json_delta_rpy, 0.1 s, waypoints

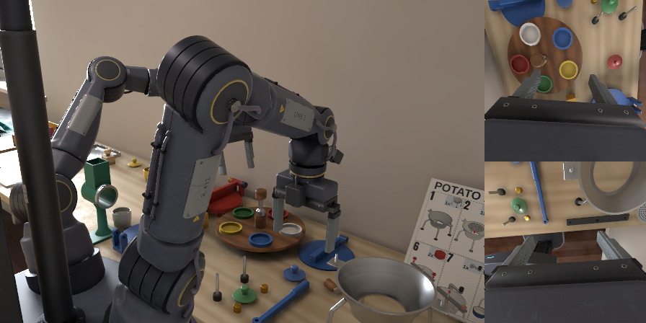R 339 -289 252, 0 0 -100, 0 -100 0, 110. L 559 83 238, -6 -27 -96, -98 22 0, 84. Base. Camera -335 -719 687, 71 62 -34, 66 -75 1

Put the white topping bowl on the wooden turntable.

{"right": {"position": {"x": 0.3, "y": -0.2, "z": -0.1}, "rotation": {"roll": -0.1, "pitch": -0.1, "yaw": 0.0}}, "left": {"position": {"x": -41.5, "y": 25.1, "z": 22.7}, "rotation": {"roll": -9.3, "pitch": 2.3, "yaw": -1.2}}, "base": {"forward": 0.0, "left": 0.1, "turn_left": 0.0}}
